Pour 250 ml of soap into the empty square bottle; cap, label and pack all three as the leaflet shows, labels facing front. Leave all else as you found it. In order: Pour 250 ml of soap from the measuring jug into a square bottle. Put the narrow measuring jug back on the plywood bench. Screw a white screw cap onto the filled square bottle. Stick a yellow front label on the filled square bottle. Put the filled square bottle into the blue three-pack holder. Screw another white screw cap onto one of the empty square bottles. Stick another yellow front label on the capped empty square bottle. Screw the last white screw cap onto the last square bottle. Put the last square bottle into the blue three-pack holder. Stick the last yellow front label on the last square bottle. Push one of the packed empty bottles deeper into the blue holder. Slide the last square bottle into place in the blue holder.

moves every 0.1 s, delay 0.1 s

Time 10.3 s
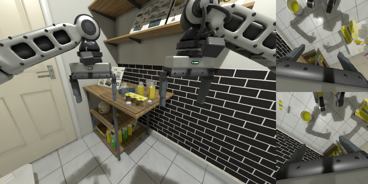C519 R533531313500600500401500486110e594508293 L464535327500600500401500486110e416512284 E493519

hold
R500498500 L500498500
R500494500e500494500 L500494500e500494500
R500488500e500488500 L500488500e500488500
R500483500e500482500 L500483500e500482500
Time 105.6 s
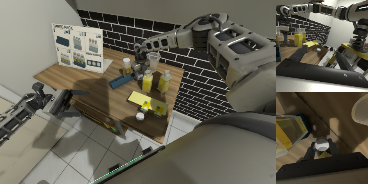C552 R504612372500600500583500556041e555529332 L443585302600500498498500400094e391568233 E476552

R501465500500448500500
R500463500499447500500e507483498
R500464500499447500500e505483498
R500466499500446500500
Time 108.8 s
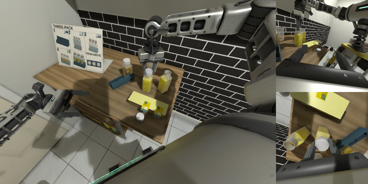C552 R515586352500600500401500484041e580517325 L443585302600500498498500400094e391568233 E476552

hold
hold
R499500500500503500500
R499502500500519500500
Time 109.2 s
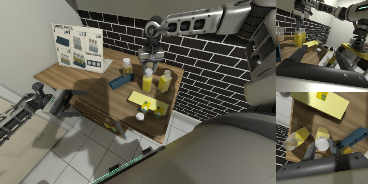C552 R515586352500600500401500486041e580517325 L443585302600500498498500400094e391568233 E476552

R500503500500537500500
R500503500500546500500
R500503500500547500500
R500504500500547500500
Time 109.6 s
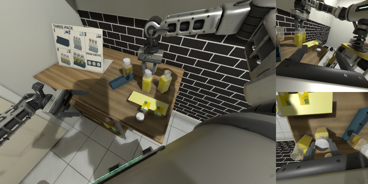C552 R515586352500600500410500544041e580517325 L443585302600500498498500400094e391568233 E476552

R501504500499547500500
R501504500499547500500
R501503500500548500500
R501504500500548500500
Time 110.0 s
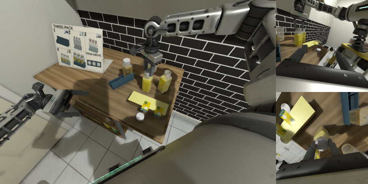C552 R515586352500600500458500591041e580518325 L443585302600500498498500400094e391568233 E476552

R501504500500548500500
R501504500500547500500
R501503500500547500500
R501503500500548500500
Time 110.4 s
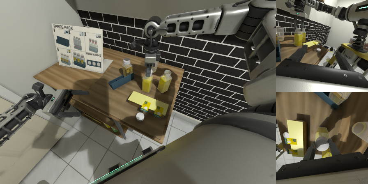C552 R515587352500600500526500597041e580518325 L443585302600500498498500400094e391568233 E476552

R501504500500548500500
R501504500500547500500
R501504500500547500500
R501504500500547500500
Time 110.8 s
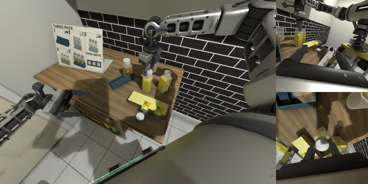C552 R515587352500600500581500558041e580518325 L443585302600500498498500400094e391568233 E476552

R501504500500548500500
R501504500500548500500
R501504500500547500500
R501504500500547500500
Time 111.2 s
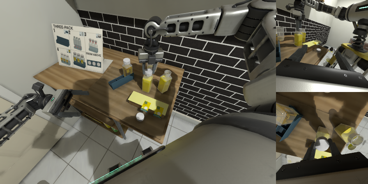C552 R515587352500600500600500493041e580518325 L443585302600500498498500400094e391568233 E476552

R501504500500548500500
R501504500500548500500
R501504500500547500500
R501504500500547499500
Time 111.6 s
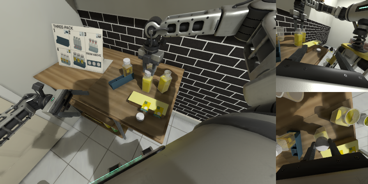C552 R515587352500600500573500431041e580519325 L443585302600500498498500400094e391568233 E476552

R501503500500548499500
R501503500500548500500
R501504500500547500500
R500504500500541499500
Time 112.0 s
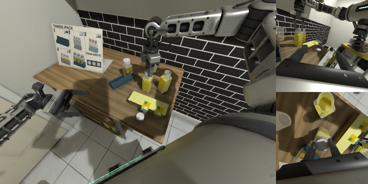C552 R515587352500600500521500402041e581519325 L443585302600500498498500400094e391568233 E476552

R500504500500525499500
hold
hold
R500493498
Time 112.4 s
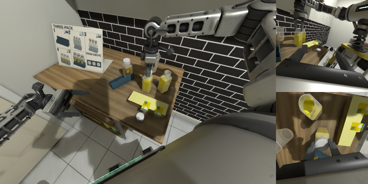C552 R515587352500600500490500400041e580519325 L443585302600500498498500400094e391568233 E476552

R498484496500497500500
R495479495500478500500
R495483493500458500500e497492500
R493484491500447500500e497492500
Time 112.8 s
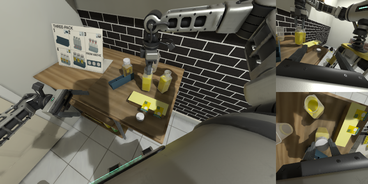C552 R514581350500600500512500401041e580517325 L443585302600500498498500400094e391568233 E476552

R493484490500445500500e498494500
R492484489500444500500e498495500
R492485489500444500500
R491486489500444500500
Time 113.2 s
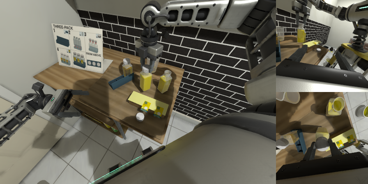C552 R510574345500600500586500449041e579514325 L443585302600500498498500400094e391568233 E476552

R491487489500444500500
R492489488500444500500
R492490488499444500500e496496501
R491491487499443500500e493497502
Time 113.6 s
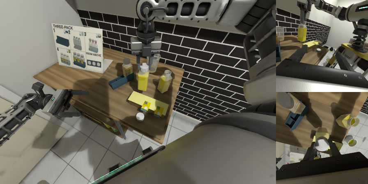C552 R507569340500600500596500528041e577513325 L443585302600500498498500400094e391568233 E476552

R489491486500443500500e493497502
R488493484500444500500e492499503
R488495484500444500500e492499503
R488498484499444500500e492500503
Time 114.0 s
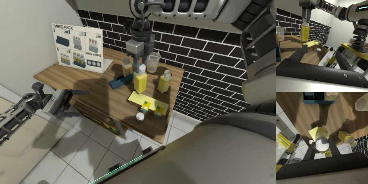C552 R502567334501600500544500590041e573513327 L443585302600500498498500400094e391568233 E476552

R488499484499444500500
R488499483500444500500
R488499483500444501500
R488499484500443501500
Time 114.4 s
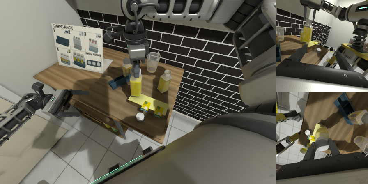C552 R497566327500600500463500593041e569514328 L443585302600500498498500400094e391568233 E476552

R488499484500444500500e487500503
R488499484500444500500e485499503
R488499483500444500500e485501503
R488500484500444500500e485503503
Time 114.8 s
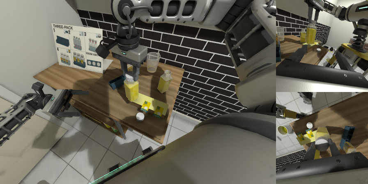C552 R492567321500600500411500545041e565514329 L443585302600500498498500400094e391569233 E476552

R488500484500444500500e485504503 L504501500
R488499484499444500500e485504503 L523500500
R488499483499443500500e483502502 L544500500500501500500
R488499483500443500500 L554500499
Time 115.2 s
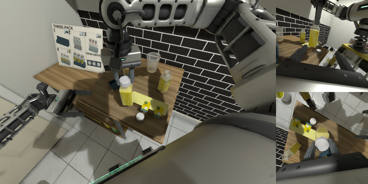C552 R487567313500600499411500455041e557516331 L453586302600500497497500400094e393570234 E476552

R488499484500444500500 L554500499500501500500
R488499484500444500500 L550500499
R488500484500444500500 L547500499e510507508
R488499483500444501500 L544500498
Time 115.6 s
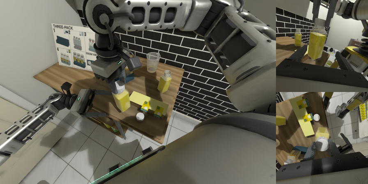C552 R481567306500600500473500404041e549518331 L474586302600500496496500400094e397575236 E476552

R489499484500448500500 L541500498
R493499490500467500500 L526500498
R497499497500487500500
hold
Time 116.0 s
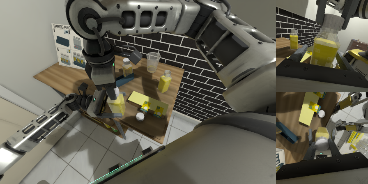C552 R478567302500600500523500403041e544520331 L486585302600500496496500400094e401577239 E476552

hold
hold
hold
hold
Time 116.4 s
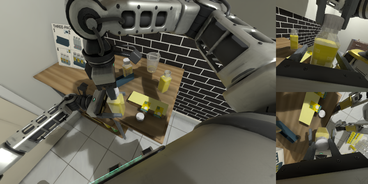C552 R478567302500600500523500403041e544520331 L486585302600500496496500400094e400577239 E476552

hold
hold
L499500501500500500460
L499500501500500500460
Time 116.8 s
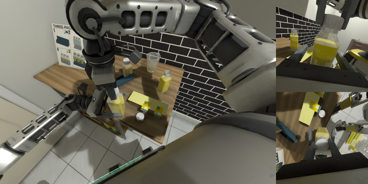C552 R478567302500600500523500403041e544520331 L486585302600500496496500400094e400577239 E476552

L500500500500500500460
L500500500500500500460
L500500500500500500490
L500500500500500500490
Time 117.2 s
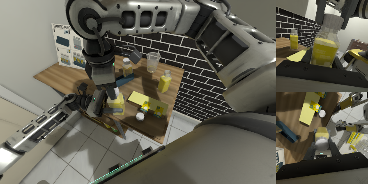C552 R478567302500600500523500403041e544520331 L485585302600500496496500400052e400577239 E476552

L500500500500500500490
hold
R500500499500512500500e502495500
R500500499500534500500
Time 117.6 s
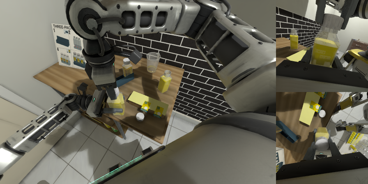C552 R478567302500600500521500402041e544520331 L485585302600500496496500400052e400577239 E476552

R500499499499551500500
R500499499499556500500
R500500499499556500500 L500500501
R500500499499557500500e502492499
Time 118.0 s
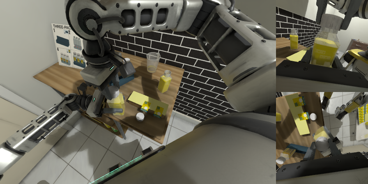C552 R478567302500600501443501418041e544517331 L485586302600500496496500400052e400577239 E476552

R500499499499557500500
R500499499499557500500
R500499499499557500500
R500500499499556500500e501491498
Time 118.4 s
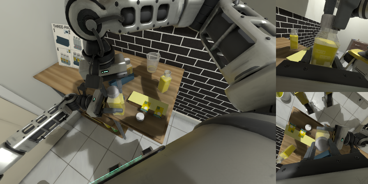C552 R478567302500600501401500487041e544513330 L486585302600500496496500400052e400577239 E476552

R500500499499556500500
R500499499499557500500
R500499499500557500500
R499499499500557500500
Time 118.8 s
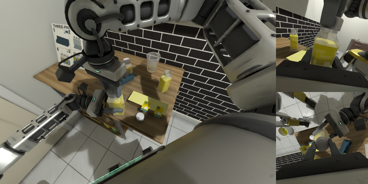C552 R478567302500600501417500556041e545510329 L486585302600500496496500400052e400577239 E476552

R500500499499557500500e502490498
R500499500499556501500
R500499499499556501500
R500499499499557500500
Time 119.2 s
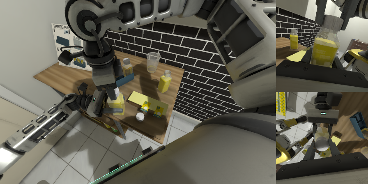C552 R478567302500600501496499600041e545506328 L486586302600500496496500400052e400577239 E476552

R500500499499557500500
R500500499500557500500e500488496
R500499499500557500500
R500499499499556500500
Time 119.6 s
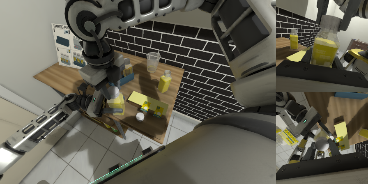C552 R478567302500600501571499570041e545501327 L486586302600500496496501400052e400577239 E476552

R500499500499557501500
R500499500500558500500e500486494
R500499500500547500500
R500500500500526500500
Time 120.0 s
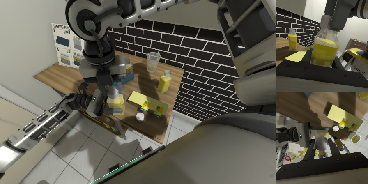C552 R478567302500600500600500510041e545498325 L485585301600500493493500400051e401576240 E476552

hold
hold
hold
hold
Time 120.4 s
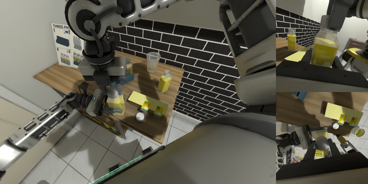C552 R478567302500600500600500500041e545496325 L485585301600500492492500400052e401576241 E476552

L500500502500495500529
hold
hold
hold
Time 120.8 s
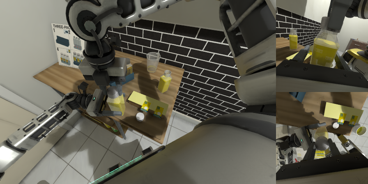C552 R478567302500600500600500495041e545496325 L485585302600500495495500400081e401576240 E476552

L497500500500499500507
L483500501
R500498500500498500500 L469500501
R503495503500490502500 L462500502499499500500
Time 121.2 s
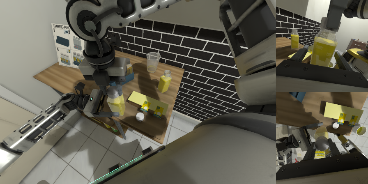C552 R478567302500600500600500497041e545496325 L479585302600500496496500400088e398575237 E476552

R507490508501479504500 L467502501494498500493
R512484513501464507500 L493508498477495500500
R515479517502452510500 L519514495459492500494
R518478518502446511500e545514501 L533518493450490500500e496499493
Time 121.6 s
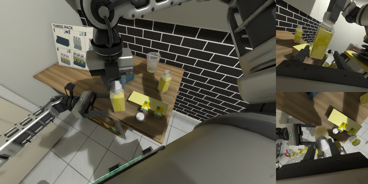C552 R483561307491600498589509544041e558500326 L474588302600500503503469405074e395574233 E476552

R517477518503445512500e543515498 L535520493448490501493
R520479515503444512500e540518496 L534520493449489501500
R524483510503444511500e537520495 L533519493449489501493
R526487508508446512500e538518491 L532518493449489500500
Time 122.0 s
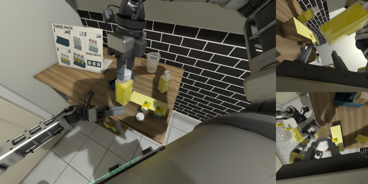C552 R492553313479597489527517595041e575508325 L489597299598508516515413454060e394572234 E476552

R526489506513448515500 L529517494449489500492
R527492503517449516500 L527517494450489501500
R528494501518449517500 L525514496455491501472
R529496498518450518500 L521511501472494501500
